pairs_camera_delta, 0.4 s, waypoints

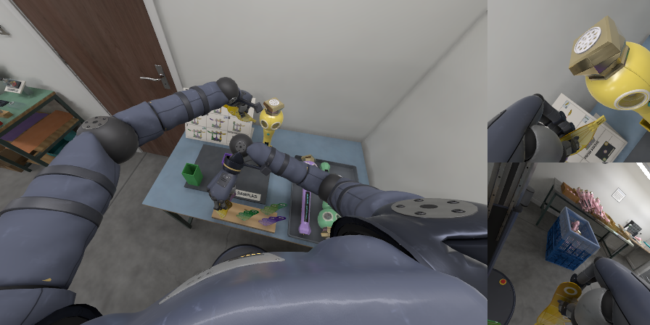R -68 148 572, -9 68 73, -54 58 -61, 0, tips 15 41 124, 23 50 125, 8 52 124, -10 43 56, -22 41 51. L -3 -206 691, -8 40 91, -48 79 -38, 0, tips 16 -41 124, 21 -52 125, 4 -50 123, -13 -47 121, -28 -50 109. Base. Head -16 57. Camera 810, 0 -54 -84

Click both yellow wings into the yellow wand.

R: position x=+26 y=-14 z=-32 rotation rx=-14.8 ry=+13.5 rz=+20.0 grip=+1 thumb thumb_x=+5 thumb_y=+33 thumb_z=-19 index index_x=-5 index_y=-19 index_z=-10 middle middle_x=-4 middle_y=-14 middle_z=-9 ring ring_x=+0 ring_y=+0 ring_z=+0 little little_x=+1 little_y=-1 little_z=+1 | L: position x=+0 y=+0 z=+0 thumb thumb_x=+2 thumb_y=-30 thumb_z=-14 index index_x=-3 index_y=+25 index_z=-14 middle middle_x=+1 middle_y=+5 middle_z=-3 ring ring_x=+1 ring_y=+4 ring_z=-3 little little_x=+0 little_y=-1 little_z=+0 | base forward=+0 left=+0 turn_left=+0.0
